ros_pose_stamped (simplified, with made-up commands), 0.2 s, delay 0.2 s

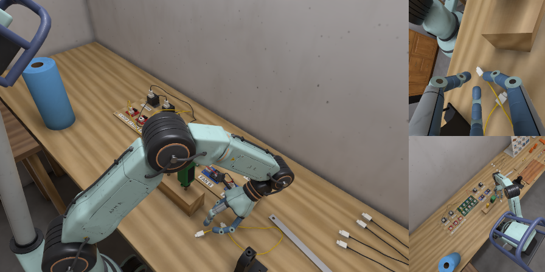R 291 -182 916, -66 33 -67, 65 -20 -73, 26, tips 0 -21 146, 18 11 146, -19 10 146. Base. Camera -55 -434 1679, 55 48 -69, 68 -73 4
pose: {position: {x: 0.2911, y: -0.1824, z: 0.9157}, orientation: {x: -0.750, y: -0.523, z: 0.192, w: 0.355}}
gripper: {position: 0.0263}
thumb: {thumb_x: 0.0000, thumb_y: -0.0210, thumb_z: 0.1464}
index: {index_x: 0.0183, index_y: 0.0106, index_z: 0.1464}
middle: {middle_x: -0.0186, middle_y: 0.0104, middle_z: 0.1464}
base: {forward: 0.0000, left: 0.0000, turn_left: 0.000}

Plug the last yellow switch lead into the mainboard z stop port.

pose: {position: {x: 0.2871, y: -0.1800, z: 0.8935}, orientation: {x: -0.762, y: -0.472, z: 0.231, w: 0.378}}
gripper: {position: 0.0265}
thumb: {thumb_x: 0.0000, thumb_y: -0.0211, thumb_z: 0.1464}
index: {index_x: 0.0186, index_y: 0.0108, index_z: 0.1466}
middle: {middle_x: -0.0188, middle_y: 0.0103, middle_z: 0.1468}
